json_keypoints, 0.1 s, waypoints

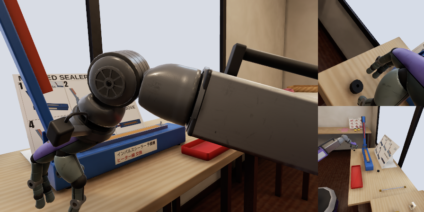R 612 456 45, 5 3 -100, 90 43 6, 46, tips 15 17 121, 24 78 123, 6 78 123, -8 31 78, -18 32 69. Base. Camera 275 528 236, 75 -65 -13, -66 -75 -4
{"arm": {"points": [605.9, 453.0, 164.7, 582.2, 441.9, 43.0, 641.9, 470.4, 46.8], "thumb": [14.6, 17.1, 121.5], "index": [23.9, 78.4, 122.7], "middle": [6.0, 78.3, 122.8], "ring": [-8.5, 31.4, 78.0], "little": [-17.9, 32.2, 69.4]}, "base": [0.0, 0.0, 0.000]}

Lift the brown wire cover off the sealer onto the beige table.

{"arm": {"points": [614.5, 396.8, 180.5, 612.1, 399.5, 55.9, 672.7, 423.9, 73.7], "thumb": [14.7, 16.3, 121.5], "index": [23.8, 79.5, 122.7], "middle": [6.0, 78.9, 122.7], "ring": [-8.5, 31.5, 77.8], "little": [-17.7, 32.0, 70.5]}}
